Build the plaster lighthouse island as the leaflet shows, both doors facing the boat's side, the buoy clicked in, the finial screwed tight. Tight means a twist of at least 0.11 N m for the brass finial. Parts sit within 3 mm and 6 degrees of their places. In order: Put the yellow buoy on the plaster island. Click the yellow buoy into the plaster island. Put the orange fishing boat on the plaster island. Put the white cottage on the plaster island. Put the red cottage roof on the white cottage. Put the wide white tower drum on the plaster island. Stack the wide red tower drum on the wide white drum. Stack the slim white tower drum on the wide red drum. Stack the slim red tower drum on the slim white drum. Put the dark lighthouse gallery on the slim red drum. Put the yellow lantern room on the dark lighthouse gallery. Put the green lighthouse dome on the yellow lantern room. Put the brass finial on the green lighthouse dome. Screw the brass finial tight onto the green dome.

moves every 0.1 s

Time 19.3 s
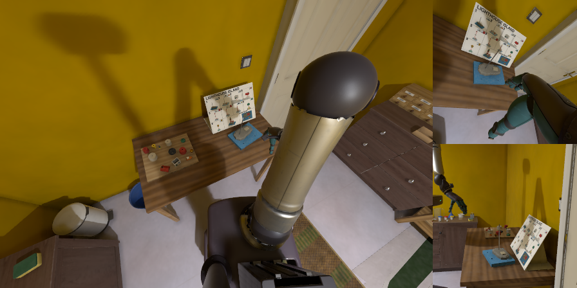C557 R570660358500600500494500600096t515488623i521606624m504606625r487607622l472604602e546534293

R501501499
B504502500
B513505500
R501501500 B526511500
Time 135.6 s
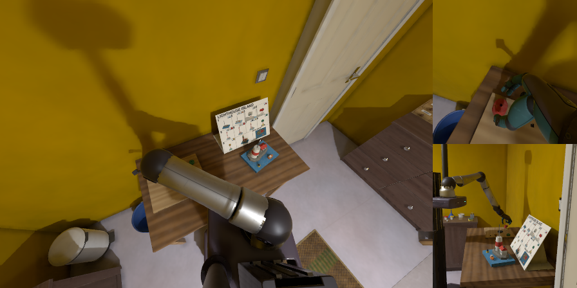C556 R393720341463591484460500592052t515513624i524580625m506581625r490540566l478539559e459598295

R501508500
R501517500
R501521500
R501519499
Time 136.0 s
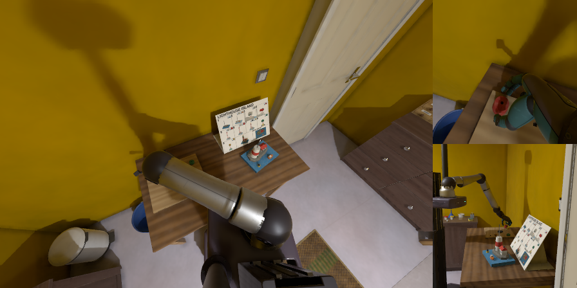C556 R393724342463591484460500592052t515513624i524580625m506581625r490540566l478539559e459601295

R501512499
hold
hold
hold
hold
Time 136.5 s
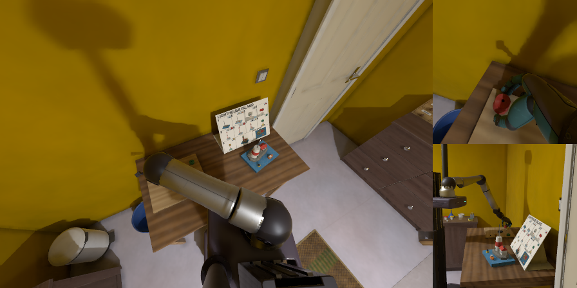C556 R393727342463591484460500592052t515513624i524580625m506581625r490540566l478539559e458605295

Rt500505500i500495500m501495500
hold
Rt500505500i500495500m500495500
Rt500504500i500495500m500495500
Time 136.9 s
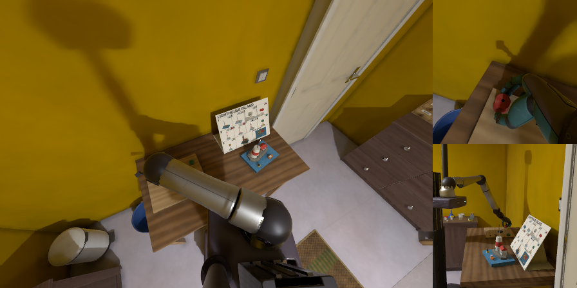C556 R393727342463591484460500592043t515518624i524575625m507576625r490540566l478539559e458605295

Rt500504500i500495500m500495500
Rt500504500i500495500m500495500
Rt500504500i500495500m500495500
Rt500504500i500495500m500495500
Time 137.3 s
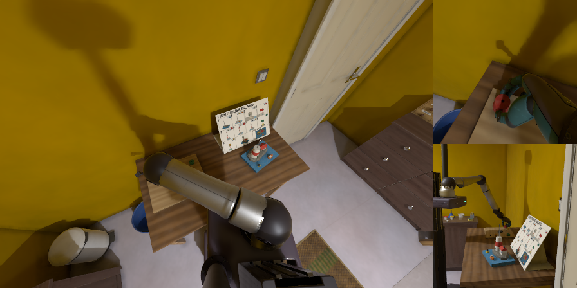C556 R393727342463591484460500592033t515521625i524569625m506570626r490540566l478539559e458605295

Rt500503499i500499499m500498499
Rt501510498i499497499m500496498r500500498l500500499
Rt501517496i499494498m499494497r500500497l501500497
Rt501518496i499493498m499492497r500500497
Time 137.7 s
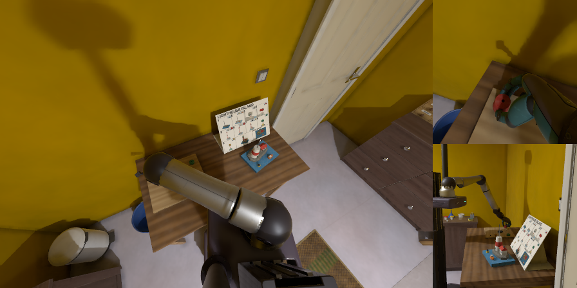C556 R393727342463591484460500592031t515523624i524569625m506570625r490540563l479539557e458605295

R501496500i499492498m500491497r500500497l501501497
R503486500r500500497
R508474502l500500498
R522462506r500501497l500500498
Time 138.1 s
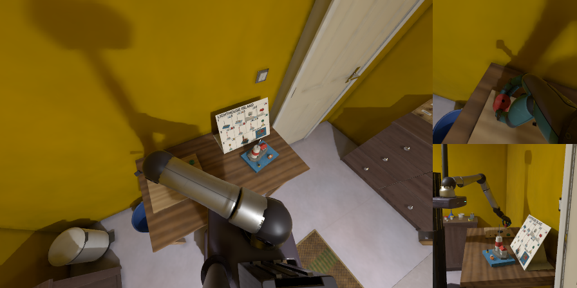C556 R394723342463591484461500592031t515523624i524568625m507570625r490540560l479540554e459602295

R538457510
R553459513499500500500r500501497l500501498e529449527
R562463515e535452531
R567468515e539457533
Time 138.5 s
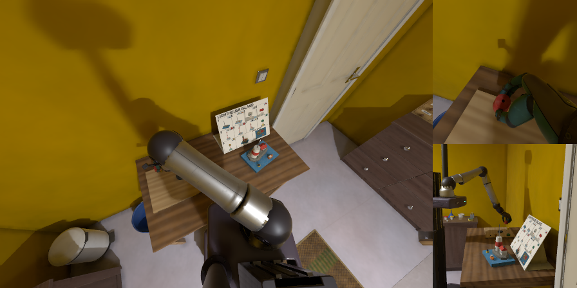C556 R410711347463591484461500592031t515523624i524568625m507569625r490541557l478541552e466586302

R570470515r500501499l500501499e542460532
R571472514499500500500e545463531
R571473514e548465529
R571473513r500501499e550468526
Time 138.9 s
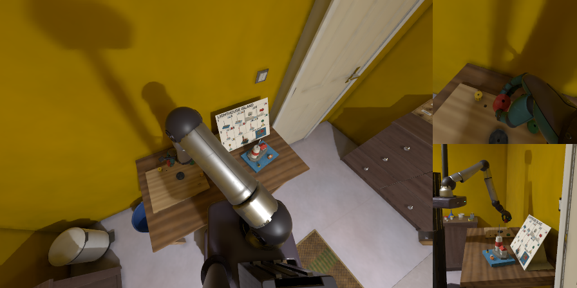C556 R431702352463591484461501592031t515523624i524568625m507569625r490542557l478542551e480574312

R571473513e551469523
R572473513499501500500
R572473512
R572474512
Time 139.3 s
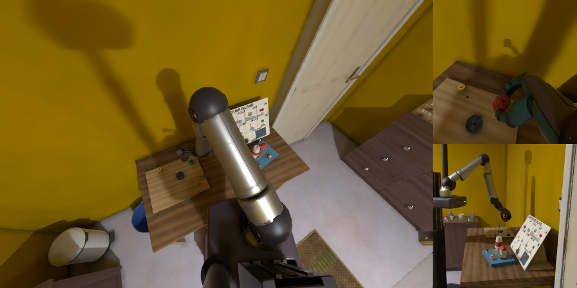C556 R453694356463591483462501592031t515523624i524568625m507569625r490542556l478542551e496564319

R572474512e558475511
R572475512
R572475512500501500500
R573476512
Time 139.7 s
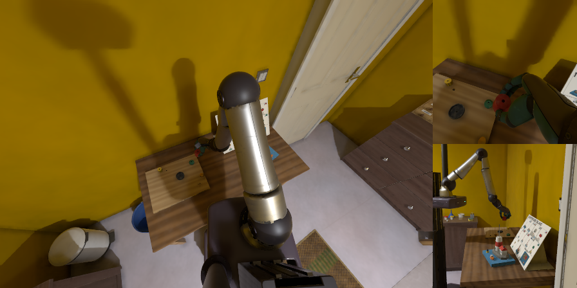C556 R473687360463591483462501593031t515523624i524568625m507569625r490542556l478542551e514556322

R573477512500501500500e555482496
R574478512500501500500e551484494
R574478512e546486491
R574479512500502500500
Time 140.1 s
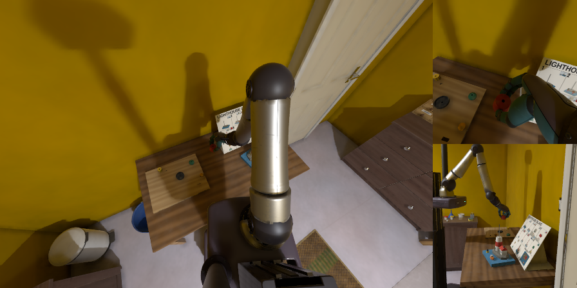C556 R498679365462591484464501593031t515523624i524568625m507569625r490542556l478542551e530551320

R574481512
R574482512500502500500
R575483512
R575485512500502500500
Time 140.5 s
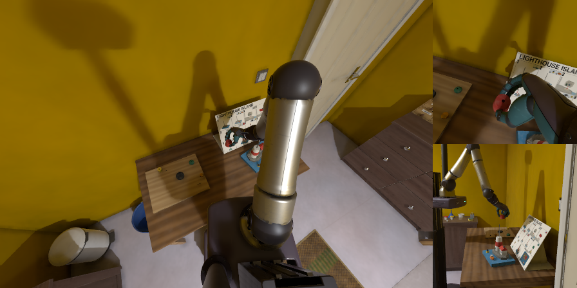C556 R521673370462591485465501594031t515523624i524568625m507569625r490542556l478542551e541548318

R575486512
R575488513500502500500
R575490513500502500500
R576493513500502500500
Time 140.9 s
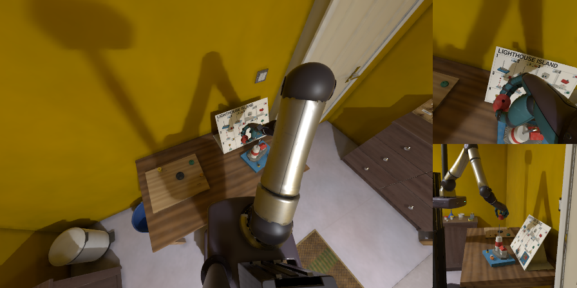C556 R544670375462591486467500595031t515523624i524568625m507569625r490542556l478542551e549549318

R574496512500503500500
R565501511
R552504508
R533505505
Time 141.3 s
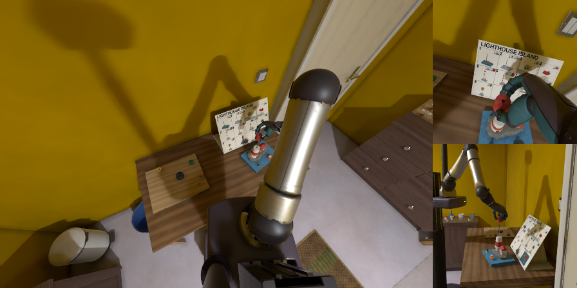C556 R564670379461591487469501595031t515523624i524568625m507569625r490542556l478542551e557554321

hold
hold
hold
hold
hold
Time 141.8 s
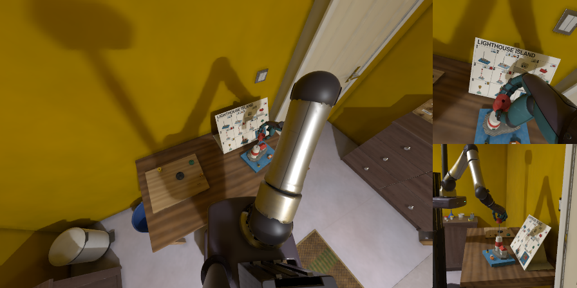C556 R567671379461591487470501595031t515523624i524568625m507569625r490542556l478542551e559556322

R500499499
hold
R499499499
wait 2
R499500499
R499502499500500498500
R500505498
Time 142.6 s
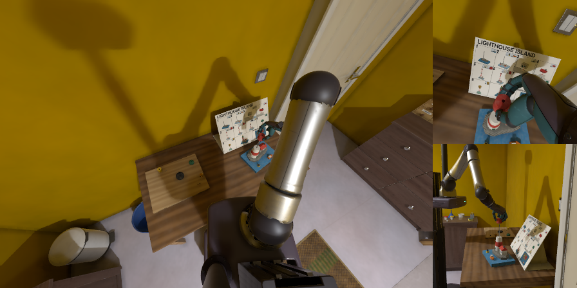C556 R566671379462592487470501595031t515523624i524568625m507569625r490542556l478542551e558556323

R500506498
R500507499
R500507499
R500507499
